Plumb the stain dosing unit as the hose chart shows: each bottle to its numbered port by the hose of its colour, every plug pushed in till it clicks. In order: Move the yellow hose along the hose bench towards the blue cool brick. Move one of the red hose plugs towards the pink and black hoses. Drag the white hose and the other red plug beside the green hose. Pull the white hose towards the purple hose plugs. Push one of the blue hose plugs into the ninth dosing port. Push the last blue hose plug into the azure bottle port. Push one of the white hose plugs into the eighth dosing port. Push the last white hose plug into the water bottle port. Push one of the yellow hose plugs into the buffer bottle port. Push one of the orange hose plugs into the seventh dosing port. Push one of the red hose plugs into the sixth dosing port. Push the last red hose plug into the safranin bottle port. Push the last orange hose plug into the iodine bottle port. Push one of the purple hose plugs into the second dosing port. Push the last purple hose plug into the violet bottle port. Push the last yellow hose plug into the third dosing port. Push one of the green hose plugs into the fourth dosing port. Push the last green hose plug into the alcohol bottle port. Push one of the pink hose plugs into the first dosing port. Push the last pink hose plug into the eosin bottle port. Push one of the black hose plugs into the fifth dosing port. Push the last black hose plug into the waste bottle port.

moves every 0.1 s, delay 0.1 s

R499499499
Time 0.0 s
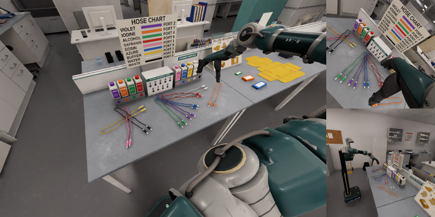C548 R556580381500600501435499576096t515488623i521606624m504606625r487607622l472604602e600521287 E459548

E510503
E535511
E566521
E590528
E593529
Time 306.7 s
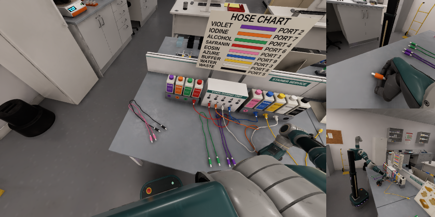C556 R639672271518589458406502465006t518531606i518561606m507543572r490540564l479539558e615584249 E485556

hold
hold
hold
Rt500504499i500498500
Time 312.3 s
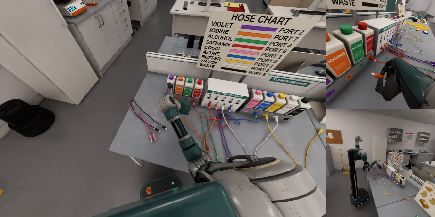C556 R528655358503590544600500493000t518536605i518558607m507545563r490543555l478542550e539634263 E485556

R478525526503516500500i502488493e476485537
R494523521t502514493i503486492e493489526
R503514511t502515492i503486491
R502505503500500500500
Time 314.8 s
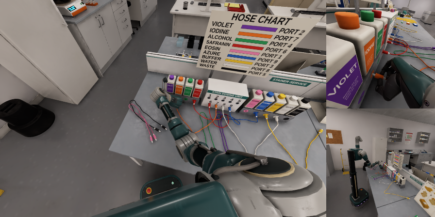C556 R525666376513588546597499474001t518535606i518559607m507545563r490543555l478542550e526625284 E485556

Rt502510495i502491495
Rt502511494i502490494
Rt503513493i502488493
Rt503514492i502487492
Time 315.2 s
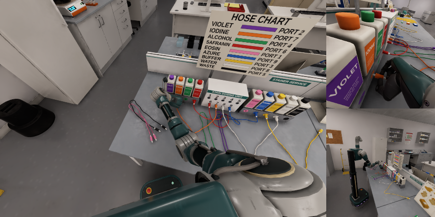C556 R525665376513588546597499474001t517536606i519559607m507545563r490543555l478542550e526625285 E485556

Rt503515492i502485491
R499498501
Ri500485490
hold
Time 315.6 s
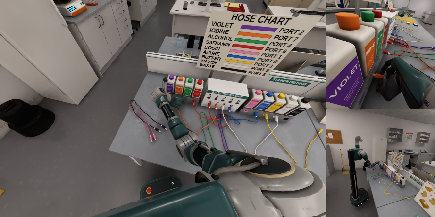C556 R525666376513588546597499474001t517536606i519559607m507545563r490543555l478542550e526625285 E485556

hold
R500497501500503500500t504518489i504483489l501500501
R499495503500506500500t505524483i505478483
R499495506501508500500t506525482i506477482
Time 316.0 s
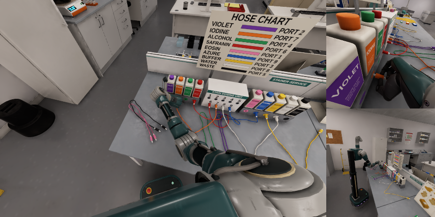C556 R525665377514588545596499472000t517536606i518559607m507545563r490543555l478542551e526624285 E485556

R500496508501508500500t506526482i506476482
R501496509501508500500
R502495509501507500500e498487519
R502496510501505500500e502488518
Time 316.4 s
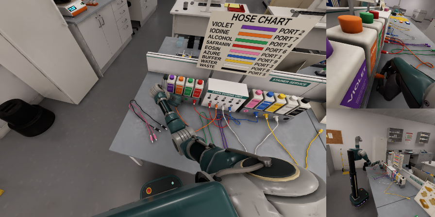C556 R525665379519588544592499462000t516537605i518559607m507545563r490543556l478542551e522621290 E485556

R502496510501503500500t506525482e503490515
R503497509
R504497509
R504497508
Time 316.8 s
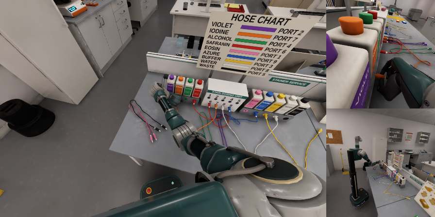C556 R525665380520588543591499458000t514537605i518559608m507545563r490543556l478542551e523618294 E485556

R504497505
R504497504
R504497503
R503497501503499499500
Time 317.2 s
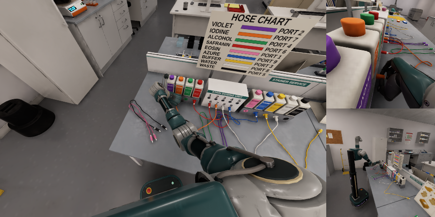C556 R525665380520588543591500458000t513537605i518559608m507545563r490543556l478542551e524618294 E485556

R502498499505499498500
R502498498505499499500t508526481i506474481
hold
hold
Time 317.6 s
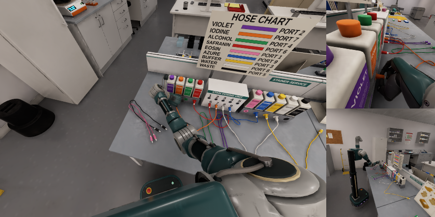C556 R525665379520585548592501460000t514537606i518559608m507545563r490543556l478542551e524620291 E485556

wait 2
R501498499t507524483i505476483m500500501r500500501
R500499499t506513492i503487491m500499505r500498503l500500502
Rt504497500i500502498m500498508r500498506l501497505
Rt503491501i499507500m500500506r500498509l500498504
R499499499t503490501i499509501m500500503l500499503
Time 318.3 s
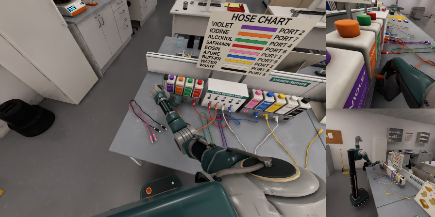C556 R525665379520585548592501460001t516535606i518560607m507543569r490541560l479540554e524621291 E485556

R499498498t502491501i499507501m500500502l500500502
R498490495t501498500i500502500m499500504r500500502
R498480491i500499500l500500502
R496475483t499502499
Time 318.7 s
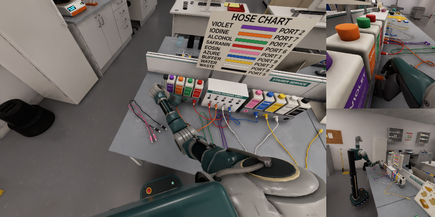C556 R525662378520585548592501460014t518526607i517567608m506543573r490540566l479540557e524621290 E485556

R495477477m500500501l500500502
R496486482
R498494492
Rl501499501
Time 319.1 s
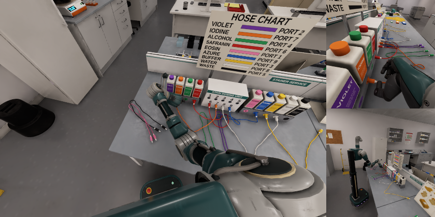C556 R523655372520585548592501460012t517528606i517566608m506543574r490540566l478540559e526624286 E485556

hold
B500501500
B503509500
B507524500
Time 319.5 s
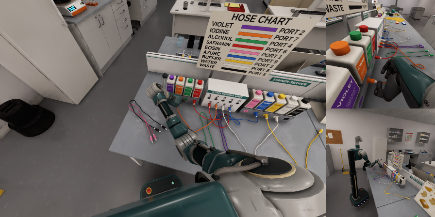C556 R523655372520585548592501460012t517528606i517566608m506543574r490540566l479539560e526624285 E485556

B512540500
R494499500500500499500 B515549500
R496499499 B515550501
B513543501
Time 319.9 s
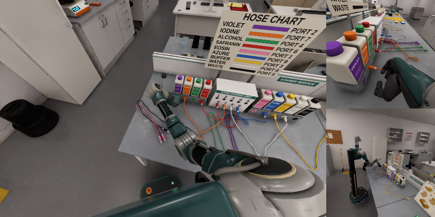C556 R522654372521585548592500460012t517528606i517566608m506543574r490540566l479539560e528624286 E485556

B509530500
hold
hold
hold
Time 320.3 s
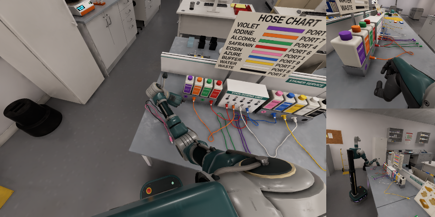C556 R524654372521585548591500460012t517528606i517566608m506543574r490540566l479539560e528624285 E485556

hold
hold
hold
hold
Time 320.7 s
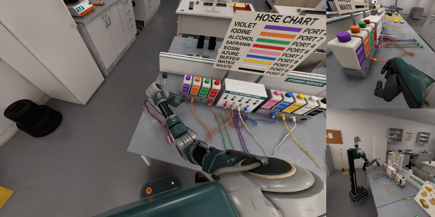C556 R523655372521585548592500460012t517528606i517566608m506543574r490540566l479539560e525624285 E485556

hold
hold
R509496493500489500500t500496501i500503500
R518493486499478500500t499491502i499509500
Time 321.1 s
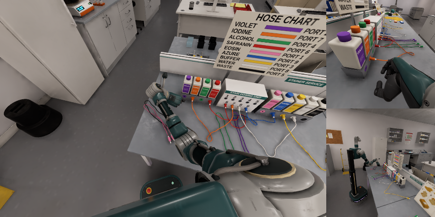C556 R523655372520585548592500461012t517528606i517566608m506543574r490540566l479539560e526624285 E485556

R526491480499471500500t498487503i498514502
R526490480499469500500t497486509i498515509
R525490480499468500500e564506465
R525490481499468500500t499495505e567498467
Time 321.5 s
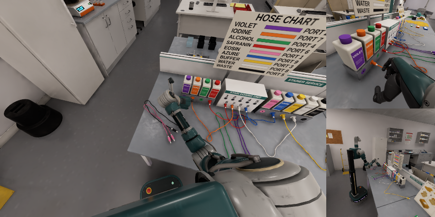C556 R532651365499586551600500500035t515513613i515583614m506543574r490540566l479539560e544631272 E485556

R526490481500469499500t501497502e568490467
R526490481500469499500t501499501e568482467
R526490481499468499500
R526490481499468500500
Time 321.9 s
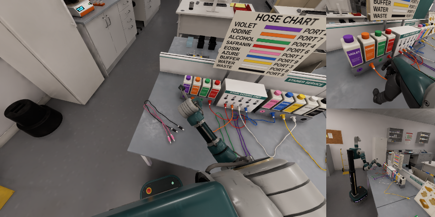C556 R542647357479587545590500544040t515509617i515585617m506543574r490540566l479539560e571628259 E485556

R526490481499468500500
R526490481499469499500
R526490481500469499500e563433479
R526490481500468499500e558423485
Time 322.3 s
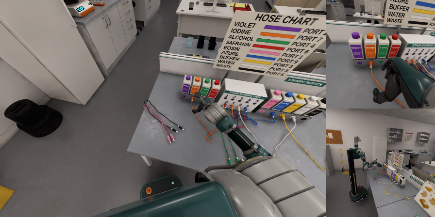C556 R552643350463588530562500578040t515509617i515585617m506543574r490540566l479539560e597611247 E485556

R525490481499468500500e546424488
R524490482499469500500e531435491
R522491485500472500500e520448493
R520492487500476499500e512462496
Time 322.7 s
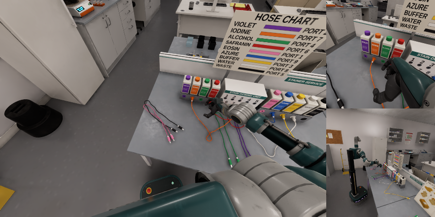C556 R561639342454588510522501598040t515509617i515585617m506543574r490540566l479539560e616582242 E485556

R519493488500478499500e506478495
R518495486500477499500e501496491
R518496485500476499500e496513488
R518497484500475499500e491527490
